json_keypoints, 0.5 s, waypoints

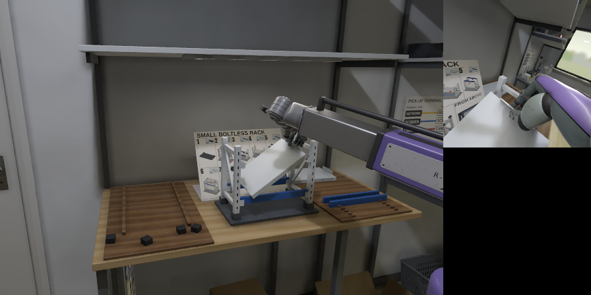R 751 279 275, 46 -4 -89, 44 -85 27, 0, tips 15 41 122, 22 54 121, 4 53 124, -12 50 119, -27 53 107. Base. Camera -348 678 544, 96 -12 -25, -12 -99 1
{"arm": {"points": [695.2, 283.9, 381.2, 746.4, 287.5, 272.2, 755.3, 270.4, 277.7], "thumb": [15.2, 40.8, 121.9], "index": [21.8, 53.7, 120.8], "middle": [3.5, 52.8, 123.6], "ring": [-11.8, 49.7, 119.0], "little": [-27.4, 53.3, 106.8]}, "base": [0.0, 0.0, 0.000]}

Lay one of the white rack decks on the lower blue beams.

{"arm": {"points": [714.2, 282.2, 371.2, 765.5, 289.5, 262.5, 774.6, 272.5, 267.6], "thumb": [17.3, 81.1, 93.8], "index": [20.8, 44.7, 117.8], "middle": [5.7, 33.4, 112.2], "ring": [-10.9, 44.6, 116.8], "little": [-27.3, 53.3, 106.8]}}
